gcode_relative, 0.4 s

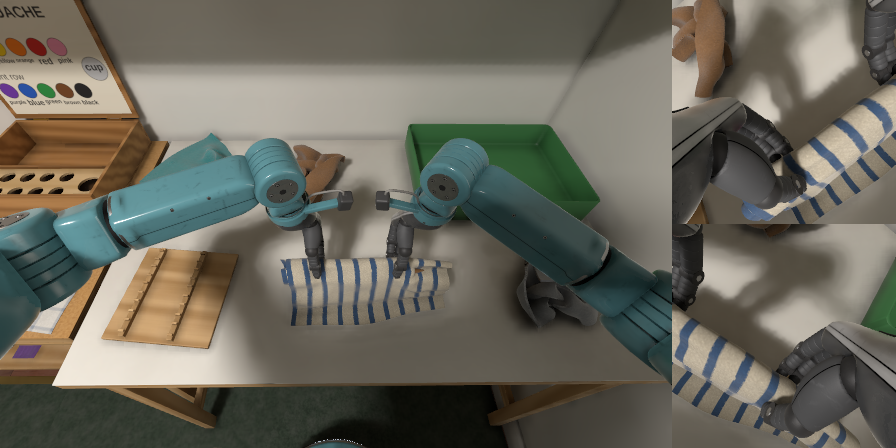R 439 -107 93, -51 15 -85, 86 0 -52, 23, tips 15 29 123, 21 67 125, 4 68 125. L 438 34 93, -51 -16 -85, -86 -1 52, 16, tips 15 -32 124, 21 -63 125, 5 -63 125. Base. Head 0 52. Camera 137 0 596, 62 0 -78, 0 -100 0

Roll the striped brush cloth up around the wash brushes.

T1 G91 G1 X-4.5 Y0.2 Z14.2 A0.1 B8.2 C0.0 S6.6
T1 M100 (index) -0.1 -1.2 0.4
T2 G91 G1 X-5.1 Y-0.1 Z13.4 A0.0 B8.1 C0.0 S1.4
T2 M100 (thumb) 0.5 -2.1 -0.7
T2 M100 (index) 0.0 1.2 -0.5
T2 M100 (middle) 0.0 0.9 -0.1
